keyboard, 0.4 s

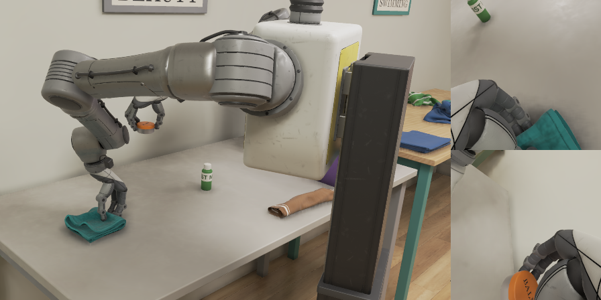R -220 439 1546, -4 92 39, -99 0 -12, 49, tips 13 19 134, 25 84 135, 7 85 135, -11 79 132. L -289 644 1303, -14 95 -29, -57 -32 -76, 20, tips 17 -37 131, 24 -71 134, 7 -75 134, -11 -75 131. Base. Camera 667, 2 31 95, 100 -7 0

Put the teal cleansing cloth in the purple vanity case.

R> x15 L> a3 s3 k3 j2 x20 thumb 0 -2 0 index 0 4 -1 middle 0 4 0 ring 0 5 0
